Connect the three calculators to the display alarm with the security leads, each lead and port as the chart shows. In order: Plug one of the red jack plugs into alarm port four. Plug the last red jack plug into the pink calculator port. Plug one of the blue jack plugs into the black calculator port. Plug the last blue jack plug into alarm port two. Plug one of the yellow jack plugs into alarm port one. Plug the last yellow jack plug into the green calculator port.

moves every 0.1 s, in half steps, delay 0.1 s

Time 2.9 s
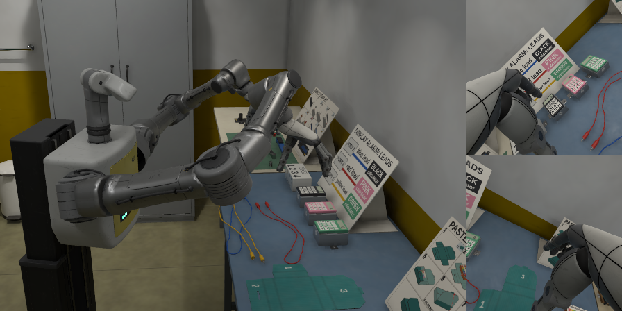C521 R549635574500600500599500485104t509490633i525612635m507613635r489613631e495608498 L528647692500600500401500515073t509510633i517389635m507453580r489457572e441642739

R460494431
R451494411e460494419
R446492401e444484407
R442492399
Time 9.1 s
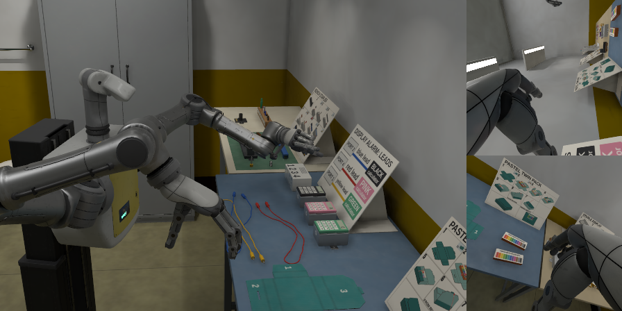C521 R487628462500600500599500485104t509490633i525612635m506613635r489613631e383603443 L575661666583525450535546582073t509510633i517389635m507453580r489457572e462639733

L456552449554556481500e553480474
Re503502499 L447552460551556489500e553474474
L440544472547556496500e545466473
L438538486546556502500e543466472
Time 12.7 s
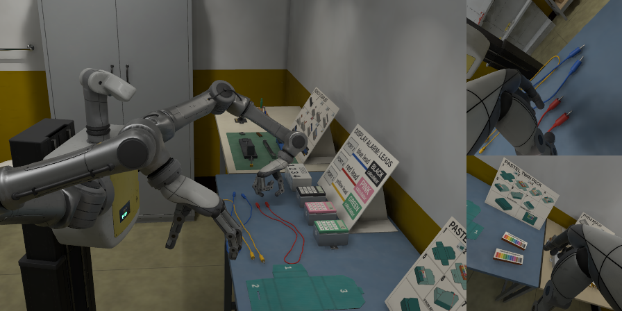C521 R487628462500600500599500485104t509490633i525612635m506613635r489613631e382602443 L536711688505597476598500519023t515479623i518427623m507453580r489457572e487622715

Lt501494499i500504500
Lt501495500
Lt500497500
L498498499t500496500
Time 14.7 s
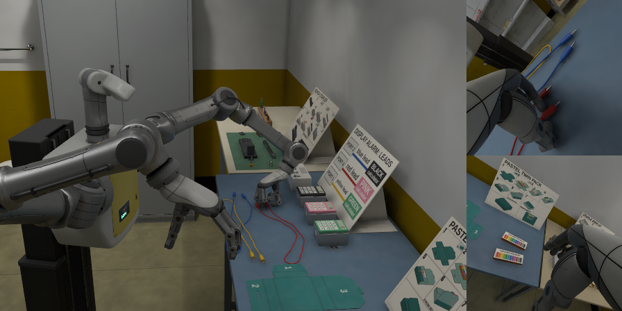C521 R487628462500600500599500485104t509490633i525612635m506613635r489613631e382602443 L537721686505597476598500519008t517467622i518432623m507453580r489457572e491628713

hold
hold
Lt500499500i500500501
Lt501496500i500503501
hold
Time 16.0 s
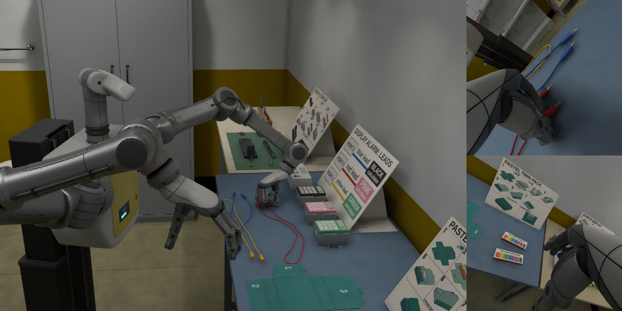C521 R487628462500600500599500485104t509490633i525612635m506613635r489613631e382602443 L537721686505597476598500519000t518459621i519437622m507453579r489457570e491628713

Lt503476488i505523487m500500497r500500497
L499498502t502477489m500500497r500500497
L498480503500502500500t502477489m500500497r500500497
L500460504500508500500t502476488m500500497r500499497
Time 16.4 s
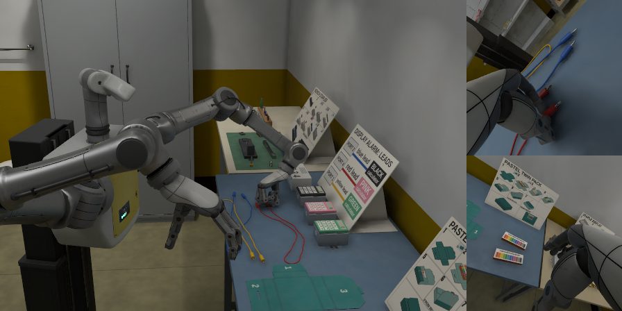C521 R487628462500600500599500485104t509490633i525612635m506613635r489613631e382602443 L537720686505597476598500518000t518458621i519438622m507453574r489457566e490628713

L503444511498518499500t502481492i504517491m500500497r500499497
L504440517500528500500t501486494i502512494m500500497r500499497
L507448523500534500500t501483493i503515492m500500497r500499497e513476482
L509460527501538503500t502481491i504517490m500499497
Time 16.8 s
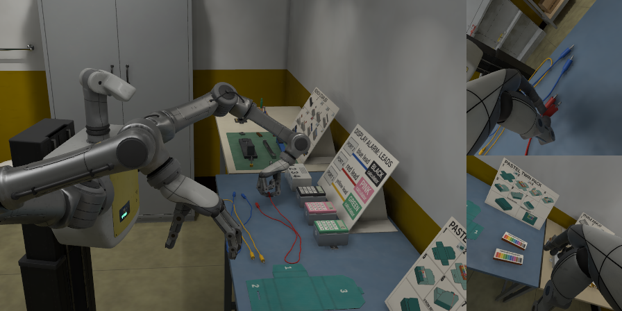C521 R487628462500600500599500485104t509490633i525612635m506613635r489613631e382602443 L538709690501597475600499501000t518458621i519438622m507453570r489455562e490622713

L512470531501540503500t502478489i504520488r500499498
L512476533502540501500t503476487i505522486m500499498r500498499
L511480535500538500500t503476488m500499499
L510484534502538501500t503475487i505523486
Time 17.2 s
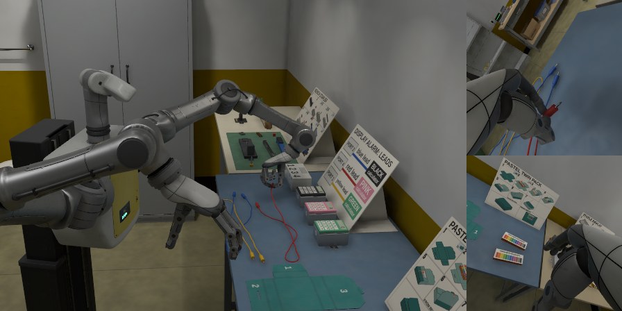C521 R487628462500600500599500485104t509490633i525612635m506613635r489613631e382602443 L541704697493597475596500473000t518458621i519438622m507452567r489453560e493620710

L511486535503538499500t503475487
L513488536503538499500t503475487
L511490535500538500500t503475487
L511492535502540501500t503475487
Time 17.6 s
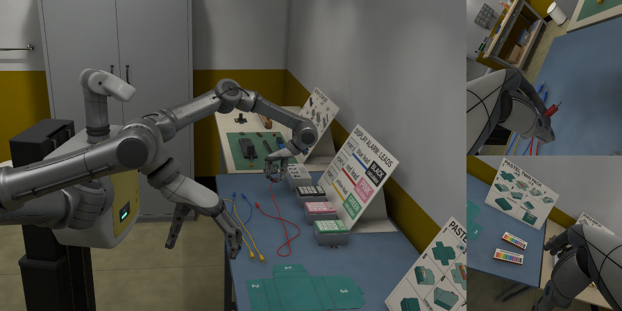C521 R487628462500600500599500485104t509490633i525612635m506613635r489613631e382602443 L543702703488597478587500451000t518458621i519438622m507451567r489453560e494619708

L510492537503540499500t503475487
L511494535501538498500t503475487
L511496535501538498500t503475487
L511498535503538499500t503475487
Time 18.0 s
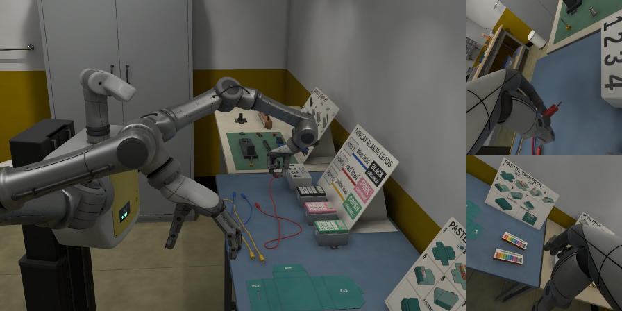C521 R487628462500600500599500485104t509490633i525612635m506613635r489613631e382602443 L546701712482597482568500427000t518458621i519438622m507451567r489453560e494617707

L510500534501540498500t503475487e502488497
L510502534500538500500t503475487
L508504533501538498500t503475487
L508508533501538498500t503475487
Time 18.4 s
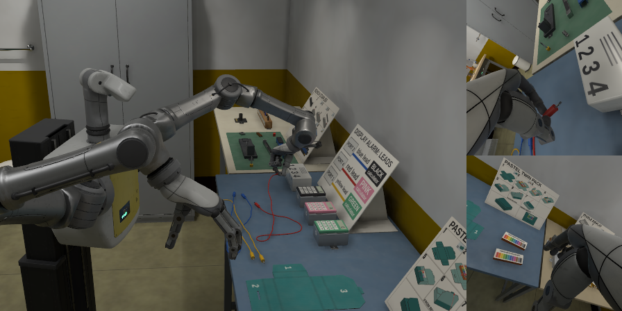C521 R487628462500600500599500485104t509490633i525612635m506613635r489613631e382602443 L548701718478597487549500413000t518458621i519438622m507451567r489453560e493615707

L507514530501538498500t503475487
L507524528501538498500t503475487
L503538523501536498500t503475487
L498548518501532498500t503475487
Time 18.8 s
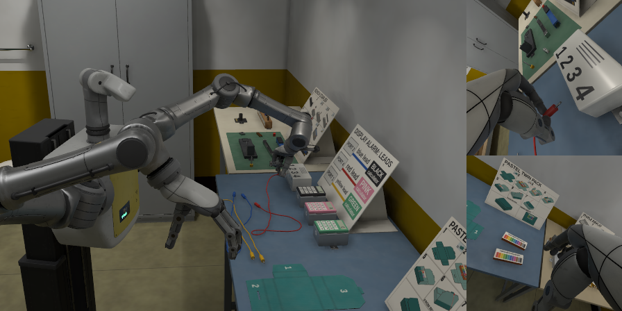C521 R487628462500600500599500485104t509490633i525612635m506613635r489613631e382602443 L550706724476597494523500403000t518458621i519438622m507451567r489453560e491615709

L495550511501520498500t503475487e498528511
L495540504501510498500t503475487
L494524501t502477489i504520488
Lt501482492i503515492m500500499r500500499
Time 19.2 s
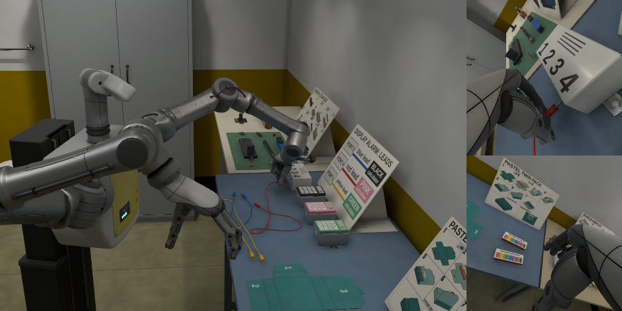C521 R487628462500600500599500485104t509490633i525612635m506613635r489613631e382602443 L549715727475597498510500400000t518458621i519438622m507451567r489453560e491619711

Lt501488496i502510496
L498496499t501489496
Lt501489495
Lt501489495m500500501
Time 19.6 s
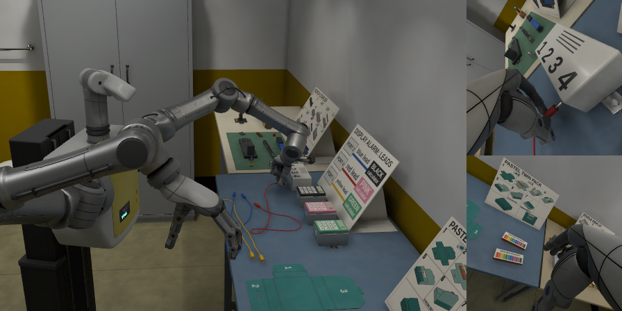C521 R487628462500600500599500485104t509490633i525612635m506613635r489613631e382602443 L549715726476597498510500401000t518458622i519437623m507451566r489453559e491619711

L503496499t501489495r500500501
L511494497499498502500t501489496
L514496497t501489496
L513498498t501489495
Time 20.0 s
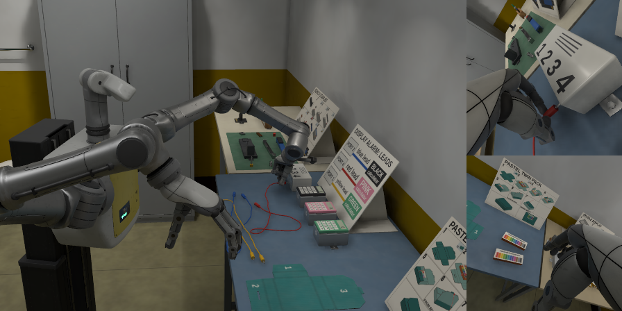C521 R487628462500600500599500485104t509490633i525612635m506613635r489613631e382602443 L551715726475597497511500401000t518458622i520437623m507451567r489453560e492620711

L511498502t501489495
L510498504t501489495
L506498501t501489496
Lt501489495
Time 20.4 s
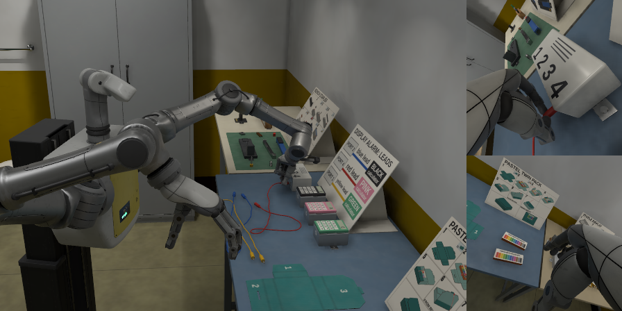C521 R487628462500600500599500485104t509490633i525612635m506613635r489613631e382602443 L553715726475597497511500401000t518458622i520437623m507451567r489453560e494621709

Lt501487495i502512494
Lt501484493i502515492
Lt502481491i503518490
L504498500t502478489i504520488
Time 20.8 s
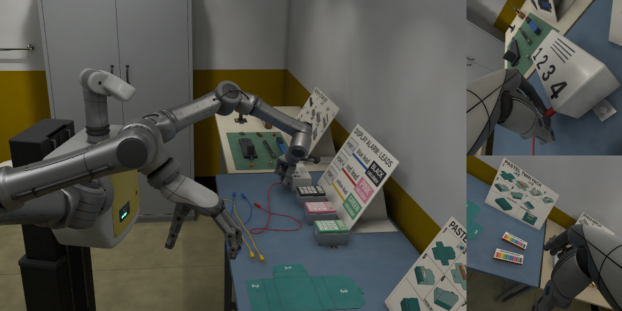C521 R487628462500600500599500485104t509490633i525612635m506613635r489613631e382602443 L553715726475597497511500401000t518458622i519438623m507451567r489453560e494621709

L509498501t503475487i505522486
L513498501t503474486i505523485
L516498500t503473486i505524485
L516498500t503473486
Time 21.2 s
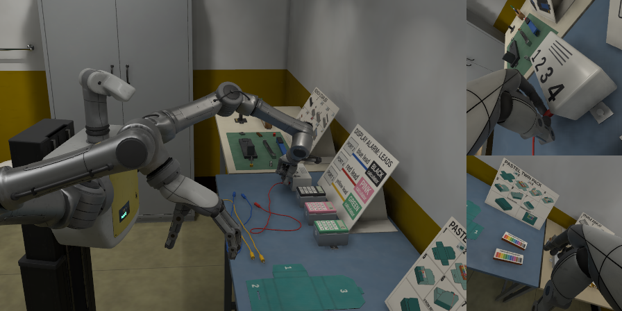C521 R487628462500600500599500485104t509490633i525612635m506613635r489613631e382602443 L555715727474597497511500401000t518458622i519438623m507451567r489453560e495622708

L518498502t503473486
L518498502t503473485
L513498501t503473485
L509498501501500498500t503473485
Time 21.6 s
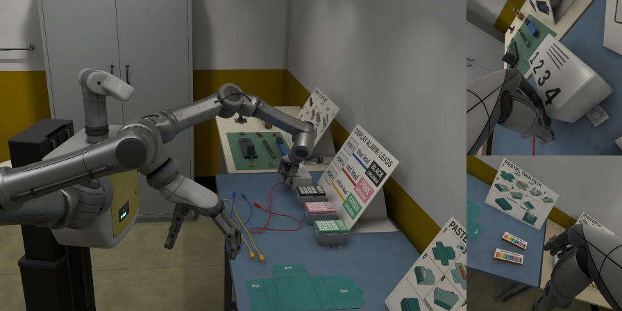C521 R487628462500600500599500485104t509490633i525612635m506613635r489613631e382602443 L556715727474597497511500401000t518458623i519439623m507451567r489453560e496623707

L504498500t503473485
L503498499t503473485
L503498499t503473485
Lt503473485
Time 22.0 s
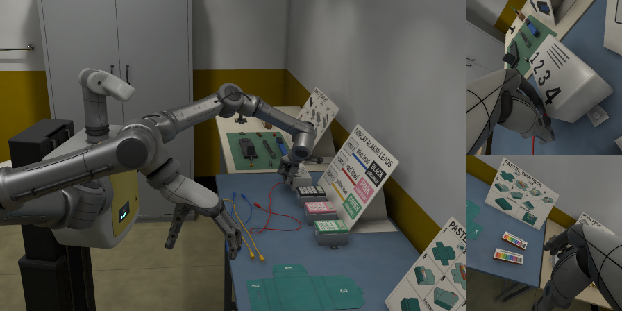C521 R487628462500600500599500485104t509490633i525612635m506613635r489613631e382602443 L556715727475597497511500401000t518458623i519438623m507451567r489453560e496623707

Lt503473485
Lt503474486i505523485
L503498499t501487495i502512494
L500498500t500501500i500501500
Li500499500
hold
L494498499t500500499i500500499
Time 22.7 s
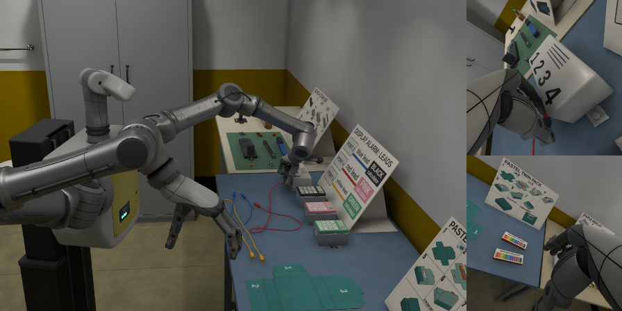C521 R487628462500600500599500485104t509490633i525612635m506613635r489613631e382602443 L556715727475597497511500401000t518460623i519436624m507451567r489453560e496623707

L487498499t500501500i500499500
L482498498t499506500i499495500m500500501r500501501
L478498498t499509500i499492500m500501506r500502505
L482498498t499506500i499495500m500502508r500503507
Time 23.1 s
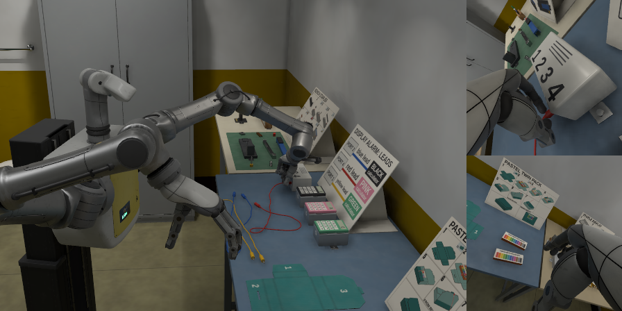C521 R487628462500600500599500485104t509490633i525612635m506613635r489613631e382602443 L554715726475597497511500401005t517463623i518433624m507451568r489454561e495622708

Li500499500m500502508r500502507
Li500502500m500500506r500501505
Lm500500504r500500504
L497498501
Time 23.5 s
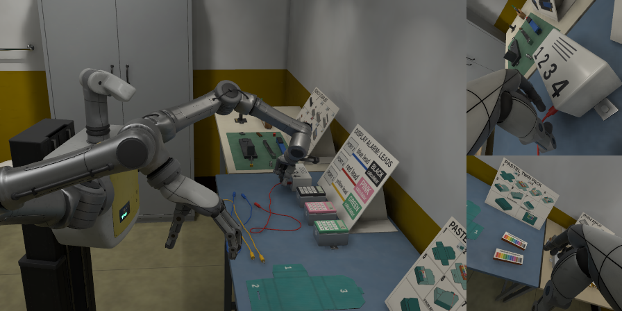C521 R487628462500600500599500485104t509490633i525612635m506613635r489613631e382602443 L553715726475597497511500401010t517468623i518431624m507453578r489456570e493621709

L500484500500498500500m500500502
L504464500500494500500
L505448496500486500500
L501440491500474500500
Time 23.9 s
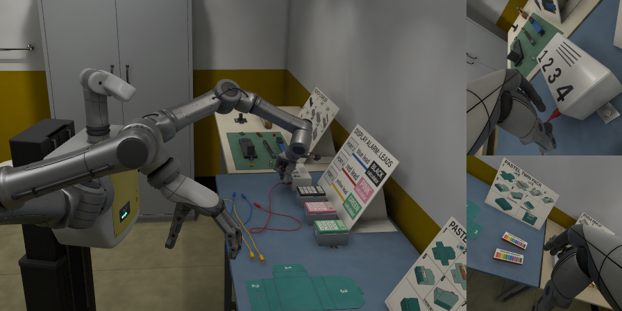C521 R487628462500600500599500485104t509490633i525612635m506613635r489613631e382602443 L553709726475597496516500401009t517468623i518431624m507453580r489456571e493619709

L495440485500466500500
L489448484500462500500
L484458481499462502500
L480464479499460502500
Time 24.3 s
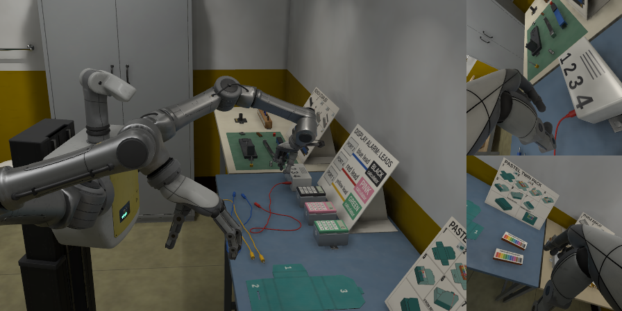C521 R487628462500600500599500485104t509490633i525612635m506613635r489613631e382602443 L552699723477597491538500407009t517468623i518431624m507453580r489456571e493617708

L478470475499460502500
L477474476500460500500
L475478475500462500500
L475480475499460502500
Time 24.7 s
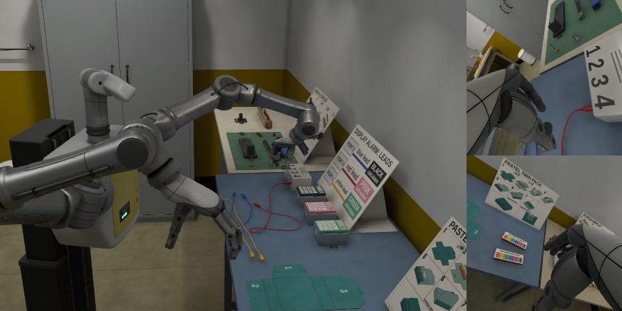C521 R487628462500600500599500485104t509490633i525612635m506613635r489613631e382602443 L549693718481597485562500422009t517468623i518431624m507453580r489456571e493616708

L475484473499460502500
L475486473499460502500
L472490473500462500500e493498507
L472492473500462500500e489498510
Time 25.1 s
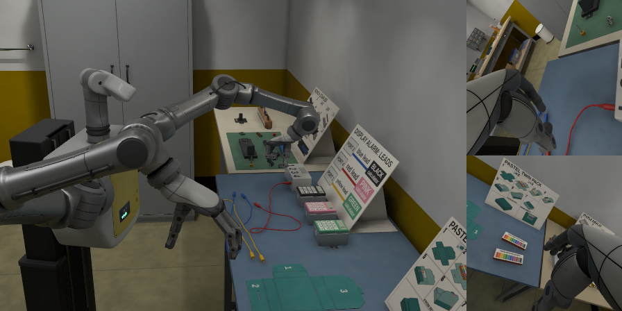C521 R487628462500600500599500485104t509490633i525612635m506613635r489613631e382602443 L543690711487597480584500445009t517468623i518431624m507453580r489456571e490615710

L470494472497460501500e487500513
L472496473497460501500
L472500473497460501500
L473504472499460502500
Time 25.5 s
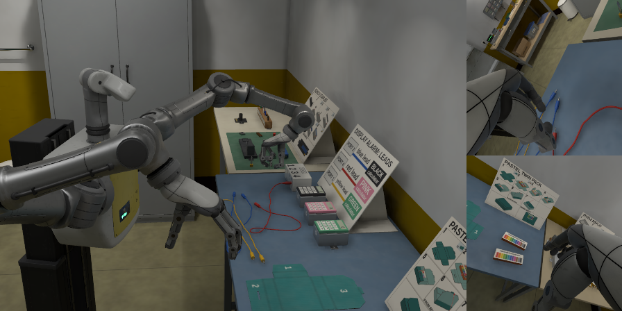C521 R487628462500600500599500485104t509490633i525612635m506613635r489613631e382602443 L539689706492597477594500467009t517468623i518431624m507453580r489456571e487615713

L471506471500460500500
L472508469498462499500
L473512472498460499500
L473516472497460501500
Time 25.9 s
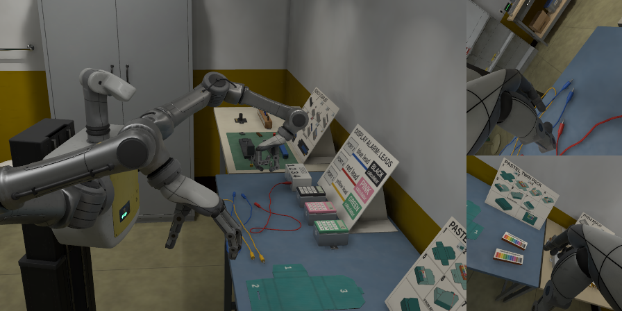C521 R487628462500600500599500485104t509490633i525612635m506613635r489613631e382602443 L534691700499597476600499494009t517468623i518431624m507453580r489456571e482615718

L473520472497460501500
L476522471498460499500
L477526472498460499500
L477532472498460499500
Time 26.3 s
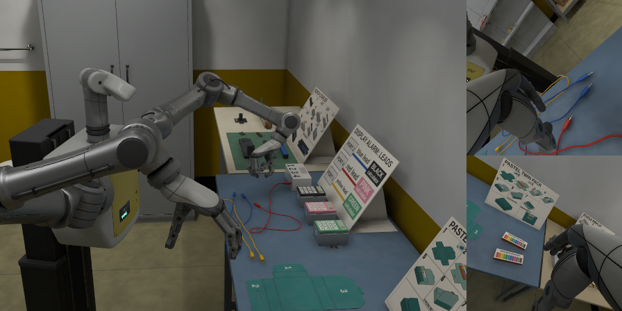C521 R487628462500600500599500485104t509490633i525612635m506613635r489613631e382602443 L529696693507597477596500527009t517468623i518431624m507453580r489456571e475617723

L483544471498462499500
L487556471498464499500
L491558476498472499500e501512503
L496550483498482499500
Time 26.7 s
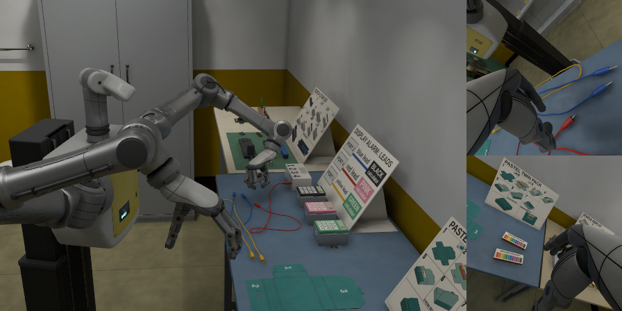C521 R487628462500600500599500485104t509490633i525612635m506613635r489613631e382602443 L527706688512597479587500549009t517468623i518431624m507453580r489456571e472619725

L499534490498492499500
hold
hold
L497498501
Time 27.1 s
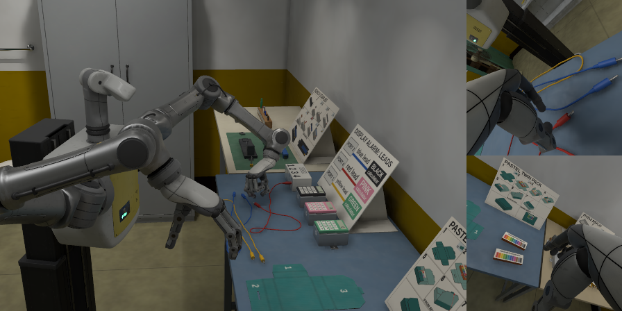C521 R487628462500600500599500485104t509490633i525612635m506613635r489613631e382602443 L527711686513597479585500552009t517468623i518431624m507453580r489456571e473620725

hold
L498510499
L500528500
L500540500
